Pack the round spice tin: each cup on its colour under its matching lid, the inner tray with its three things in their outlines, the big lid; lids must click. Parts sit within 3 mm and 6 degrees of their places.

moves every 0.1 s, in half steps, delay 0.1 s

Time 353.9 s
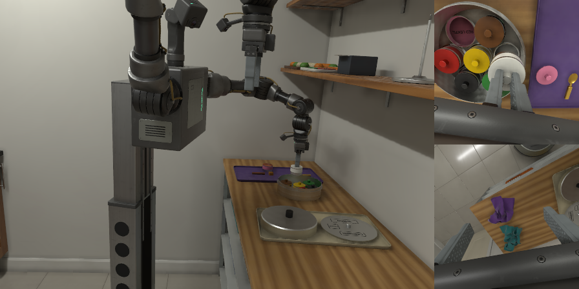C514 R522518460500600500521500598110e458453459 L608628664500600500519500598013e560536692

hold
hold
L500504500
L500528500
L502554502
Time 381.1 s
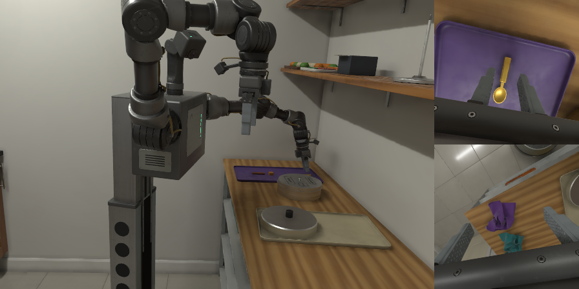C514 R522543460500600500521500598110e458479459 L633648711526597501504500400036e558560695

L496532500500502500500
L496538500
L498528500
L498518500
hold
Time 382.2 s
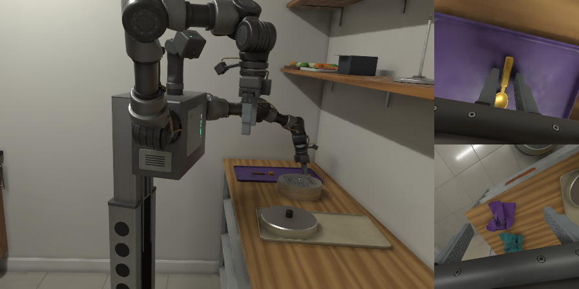C514 R522543461500600500521500598110e458479459 L632655711526597500503500400023e558564695

hold
L500498500500500500495
hold
L500500500500500500496
hold
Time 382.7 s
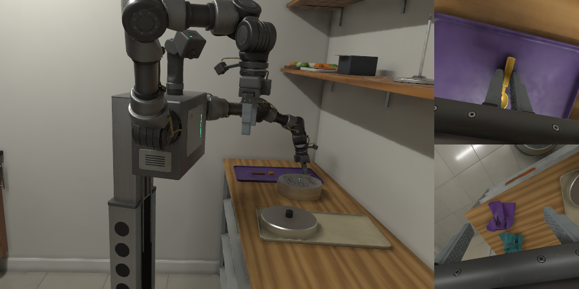C514 R522543460500600500521500598110e458479459 L633655711526597500503500400012e558564695

hold
L498488498500506500497
L498464496500514500497
L492442488500524500497
L485432476500532500497
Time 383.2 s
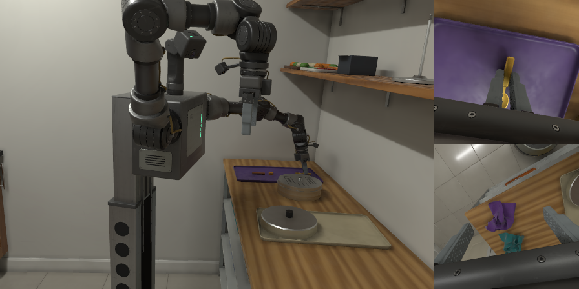C514 R522544461500600500521500598110e458479459 L632650710526597499497500400011e557562696

L477436461500538500497e471460535
L471446451500540500497e469466531
L469458443500540500497
L467466437500540500497
L465474433500540500497
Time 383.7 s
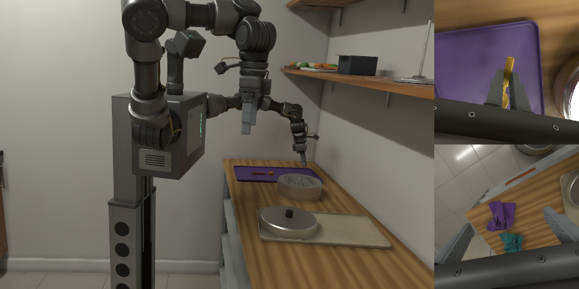C514 R522543461500600500521500598110e458478459 L625636698524597490462500408011e549551705

L464476431500540500497
L462482431500540502497
L462486431500540502497
L462490431498540500497
L462492431498542500497
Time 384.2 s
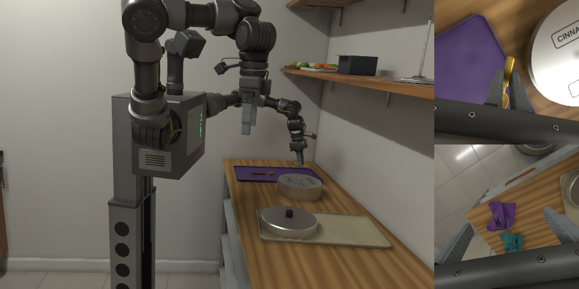C514 R522543460500600500521500598110e458479459 L616632681520597483433501426011e545548708

L462494431500542500497
L462494429500540502497
L462496429500540502497
L462496429500540502497e510486488
L462498429498540500497e512484484
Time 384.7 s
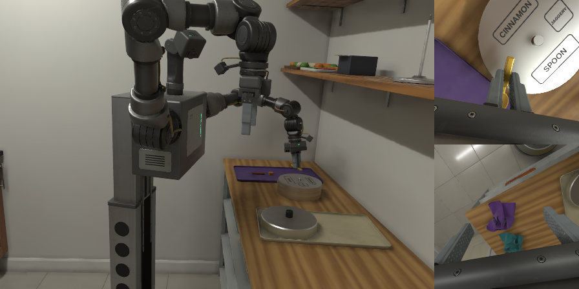C514 R522544460500600500521500598110e458479459 L607631663512597478411501454011e546546707

L462500431498540500497e512490486
L462502431498540500497
L462504431500540500497
L467508439500536500497
L477516453500530502497
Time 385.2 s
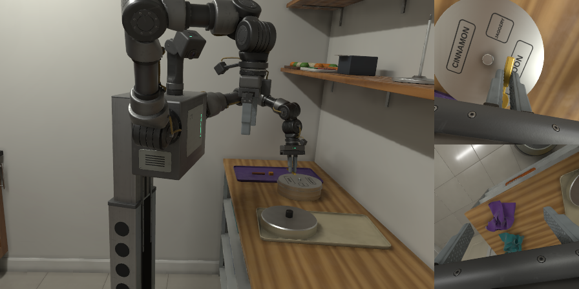C514 R522543461500600500521500598110e458479459 L597632646505597475401501485011e550544702

L485520472500522502497
L492512488500512500497
L498504498498504500497
L500498500498500500497
L500500500500498500497
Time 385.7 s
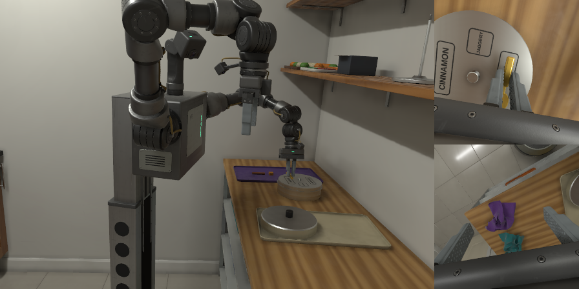C514 R522543461500600500521500598110e458479459 L595634643501597474400500496011e552545700

L500500500500498500497
L500500500500500500497
L500498500500500500497
L500500500500500500497
L500512502500500500497
L500524502500502500497
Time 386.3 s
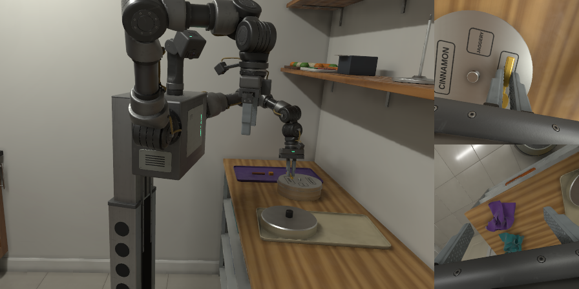C514 R522543461500600500521500598110e458479459 L596634643502597474400500495011e552546700

L498528502500500500497
L500522500500500500497
L500512500500500500497
L500506500500500500497
hold
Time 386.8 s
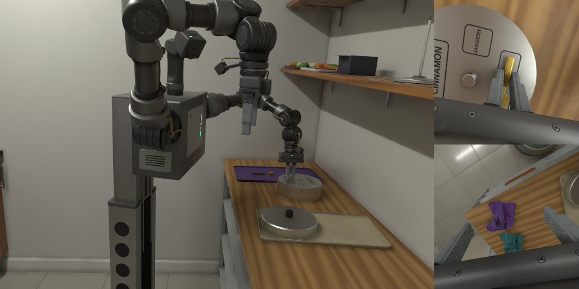C514 R522543461500600500521500598110e458479459 L596639643501597474400500496011e553548700

hold
hold
L500502500500500500520
hold
hold
hold
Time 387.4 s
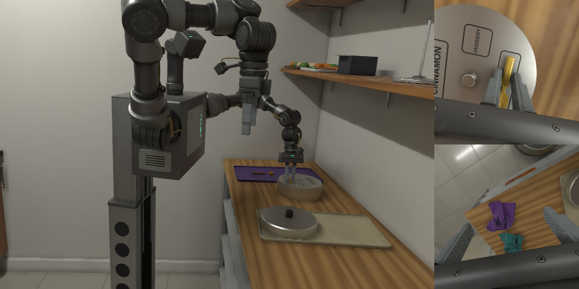C514 R522544460500600500521500598110e458479459 L595640643501597474400500495030e553548700

L500498500
hold
L498488504502494500500
L496468512502486500500
L489456526504476500500
L479462544506466500500
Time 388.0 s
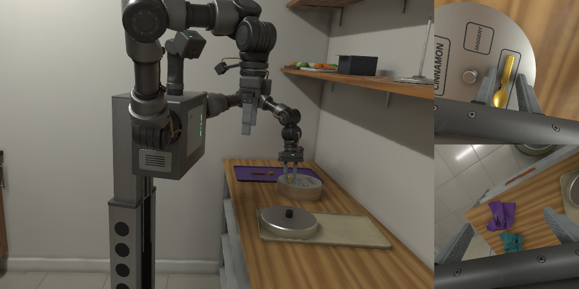C514 R522544460500600500521500598110e458479459 L595636644503597475401500489031e551546702

L473474557506460502500e457488539
L473486563506460502500
L473492565506460502500
L473498567508460502500
L471498567506460504500
